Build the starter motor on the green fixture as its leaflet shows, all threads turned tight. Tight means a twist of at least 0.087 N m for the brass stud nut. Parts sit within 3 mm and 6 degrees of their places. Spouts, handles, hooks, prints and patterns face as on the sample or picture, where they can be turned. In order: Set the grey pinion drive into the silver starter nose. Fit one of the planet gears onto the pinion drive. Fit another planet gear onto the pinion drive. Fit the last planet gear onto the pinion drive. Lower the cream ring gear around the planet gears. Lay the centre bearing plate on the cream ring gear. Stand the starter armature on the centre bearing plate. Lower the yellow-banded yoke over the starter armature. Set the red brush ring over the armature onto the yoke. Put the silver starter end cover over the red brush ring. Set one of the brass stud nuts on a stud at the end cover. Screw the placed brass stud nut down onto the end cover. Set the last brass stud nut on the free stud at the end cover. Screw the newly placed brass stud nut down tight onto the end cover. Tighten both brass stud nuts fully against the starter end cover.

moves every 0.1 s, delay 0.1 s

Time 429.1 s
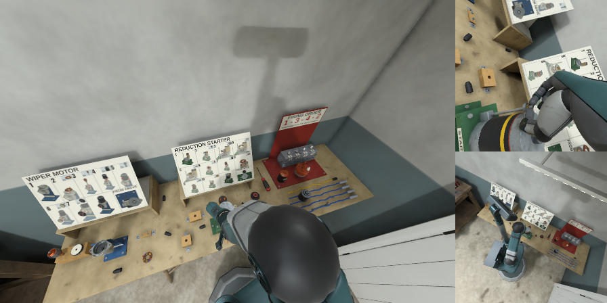C550 R494687311514595529423492563000t518536606i518558608m506543574e525555256 E562550

Ri500500499
Rt500498500i500499499
Rt500500499i500496498m500500499
Rt500503497i501493496m500500497
Rt501506496i502491495
Rm500500497
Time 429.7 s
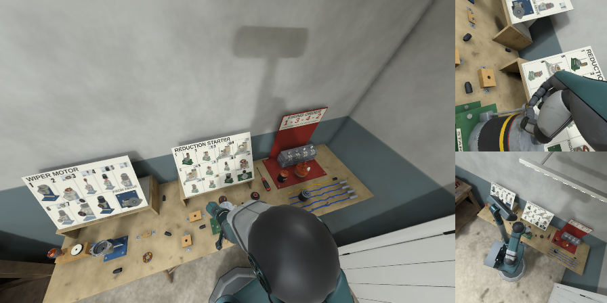C550 R494687311514595529423492563000t518536605i519557608m506543571e525555256 E562550

Rt501506497i502491495m500500497
Rm500500497
Rm500500497
Rm500500497
Rm500500497
Rt501508496i502489494m500500497
R501502498t502513493i503484491m500501498
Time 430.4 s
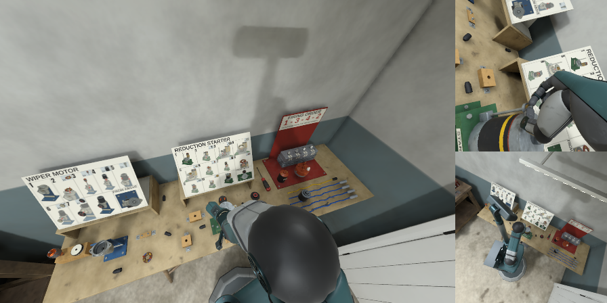C550 R494687311514595529423492563000t518536605i519557608m506544566e525555256 E562550

R501505498t502514492i502483490m500501498
R501505498499502501500t502515491
R502504499497504502500t503515492i503483489
R502504500494507504500m500501499
R502505499493510506500
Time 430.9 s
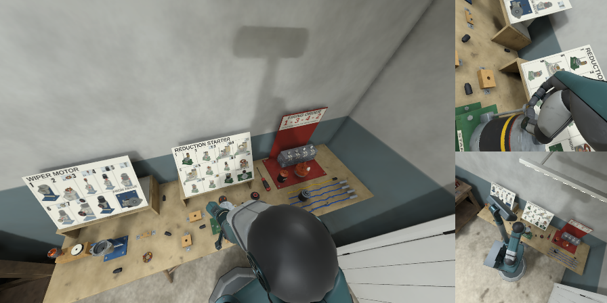C550 R494687311513596526425492566000t517537605i519557608m506545563e525555256 E562550

R502505499492513509500
R502505499492515510500
R502505499492515510500
R502505499492515510500
R502505498493515511500
